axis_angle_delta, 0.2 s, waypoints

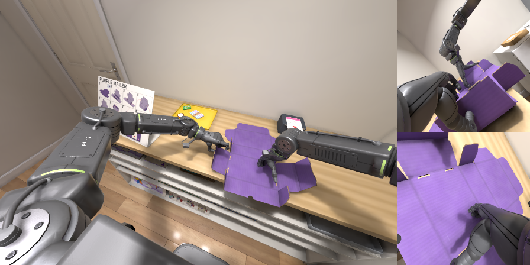R 502 -137 38, -48 -22 -85, 78 34 -53, 81, tips 13 -26 94, 17 104 94, 3 102 96, -10 105 93, -24 101 75. L 516 76 78, 6 -50 -86, -9 86 -50, 32, tips 13 -8 91, 13 -69 92, 5 -37 62, -8 -34 55, -18 -33 50. Base. Camera 125 31 566, 67 26 -70, 37 -93 0

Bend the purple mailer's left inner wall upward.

right position: -0.3 -0.2 -1.1; rotation: -0.31 0.95 0.07 3.2; thumb: 0.0 0.0 0.0; index: -0.1 -0.1 0.1; middle: 0.3 1.9 -0.8; ring: 0.0 0.1 -0.1; little: 0.0 0.0 0.0
left position: 0.4 -3.9 2.7; rotation: -0.99 0.09 -0.05 0.8; gripper: 3.1; thumb: -0.1 -0.1 0.0; index: 0.0 0.0 0.0; middle: -0.1 0.0 0.0; ring: 0.1 0.0 0.0; little: 0.0 0.0 0.1
base: 0.0 0.0 0.0
